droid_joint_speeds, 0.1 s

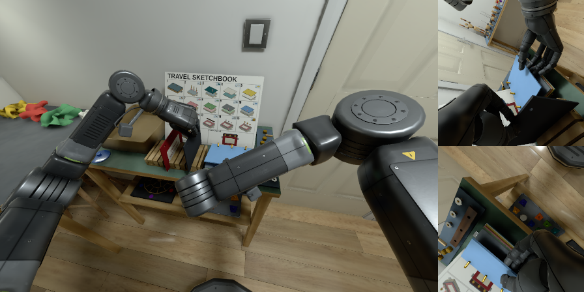R joints 113 2 -107 114 58 -97 -62, 485 6 882, 98 -14 -13, -15 -10 -98, 14, tips 15 33 125, 21 61 126, 4 64 126, -12 61 121, -28 63 109. L joints 79 38 -41 97 88 -84 -55, 557 134 948, 42 -5 -91, 12 99 0, 0, tips 15 -41 124, 17 -54 125, 7 -44 68, -10 -40 61, -21 -40 55. Torso joints 174. Base. Head 4 33. Camera 172 8 1259, 73 6 -68, 7 -100 -1

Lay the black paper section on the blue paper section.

[0.11, -0.09, 0.20, 0.34, 0.09, -0.24, 0.29, 0.85, 0.000, 0.000, 0.000, 0.000, 0.000, 0.000, 0.004, -0.025, 0.001, 0.000, 0.000, 0.000, 0.000, 0.000, 0.000, 0.49, -0.16, 0.07, -0.27, 0.15, -0.35, 0.14, 1.00, 0.000, 0.000, 0.000, 0.000, 0.000, 0.000, 0.000, 0.000, 0.000, 0.000, 0.000, 0.000, 0.000, 0.000, 0.000, 0.001, 0.000, 0.000, 0.00, 0.00, 0.00]
